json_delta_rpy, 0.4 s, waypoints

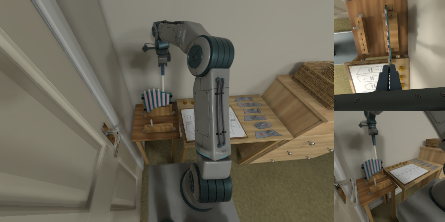R 639 118 358, 0 -1 -100, 100 0 0, 2. Camera -1 144 783, 63 -5 -78, -8 -100 0

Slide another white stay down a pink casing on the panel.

{"arm": {"position": {"x": 0.4, "y": -0.9, "z": -73.2}, "rotation": {"roll": 0.1, "pitch": -0.1, "yaw": 0.0}, "grip": 0.00}}
